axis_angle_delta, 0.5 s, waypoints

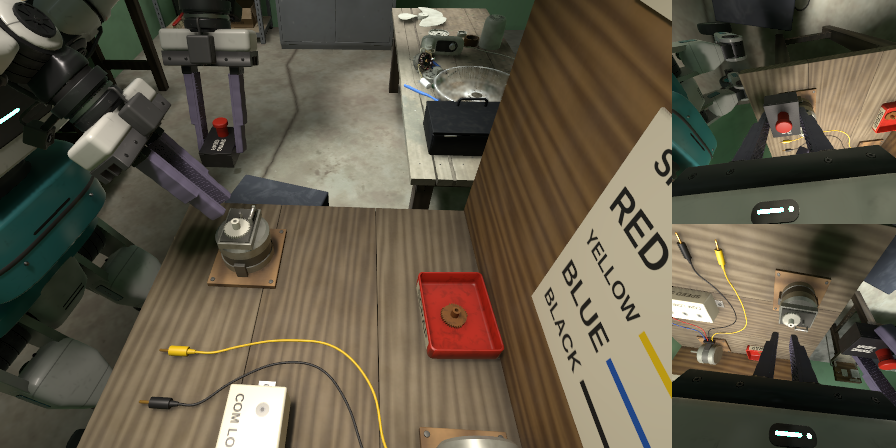R 425 15 159, 56 8 -83, -14 99 0, 20. L 381 145 160, 5 -36 -93, 99 13 0, 50. Base. Camera 664 -322 516, -14 67 -73, 98 19 -1

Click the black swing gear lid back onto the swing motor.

right position: -3.9 -6.9 3.2; rotation: -0.66 0.74 0.11 0.5; gripper: 5.5
left position: 2.7 -5.0 0.0; rotation: 0.04 0.11 0.99 0.6; gripper: 4.0
